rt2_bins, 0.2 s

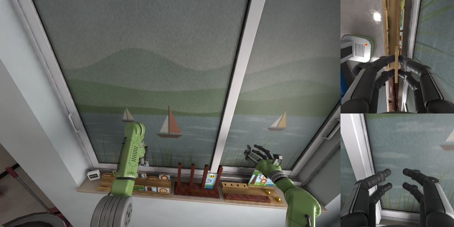R 701 -274 1263, 94 33 0, 33 -94 0, 25, tips 19 -21 146, 18 20 146, -18 20 146, -18 -20 147. L 537 325 1153, 10 2 -99, 97 21 10, 0, tips 18 6 146, 18 -9 146, -18 -9 146, -18 7 146. Base. Camera 122 26 1725, 86 25 -45, 28 -96 0

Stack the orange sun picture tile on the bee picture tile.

0 128 128 128 128 128 128 205 128 128 128 128 128 128 128 128 128 128 128 128 131 92 139 129 127 127 255 128 128 128 128 128 128 128 128 128 128 128 128 128 128 128
